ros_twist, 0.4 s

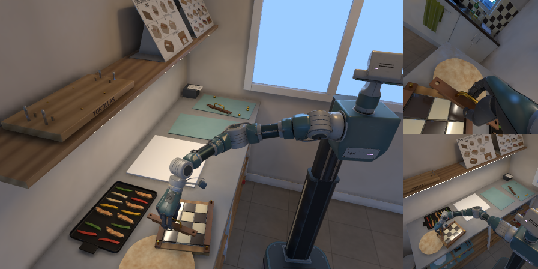R 333 -734 113, 0 0 -100, 92 -38 0, 18, tips 15 29 124, 23 63 125, 6 63 125, -10 42 56, -22 42 51. Base. Camera 1089 -607 1009, -84 -3 -53, -5 100 3

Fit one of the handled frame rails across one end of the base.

twist: {linear: {x: 0.048, y: 0.054, z: -0.041}, angular: {x: -0.07, y: 0.01, z: 0.49}}
gripper: {position: 0.004}
thumb: {thumb_x: 0.000, thumb_y: 0.000, thumb_z: 0.000}
index: {index_x: 0.000, index_y: 0.000, index_z: 0.000}
middle: {middle_x: 0.000, middle_y: 0.000, middle_z: 0.000}
ring: {ring_x: 0.000, ring_y: 0.000, ring_z: 0.000}
little: {little_x: 0.000, little_y: 0.000, little_z: 0.000}
cmd_vel: {linear: {x: 0.000, y: 0.000}, angular: {z: 0.000}}
